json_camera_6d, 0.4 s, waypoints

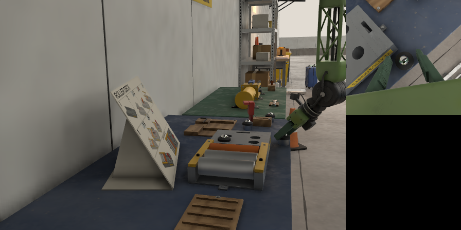R 401 75 1283, -44 61 66, 74 -16 65, 61. Base. Camera 384, -3 -98 -21
{"arm": {"position": [0.401, 0.075, 1.283], "rotation": [-0.504, -0.775, 0.382, 0.742, -0.162, 0.650], "gripper": 0.061}, "base": [0.000, 0.000, 0.000]}

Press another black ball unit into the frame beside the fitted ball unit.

{"arm": {"position": [0.401, 0.075, 1.283], "rotation": [-0.504, -0.775, 0.382, 0.742, -0.162, 0.650], "gripper": 0.037}, "base": [0.000, 0.000, 0.000]}
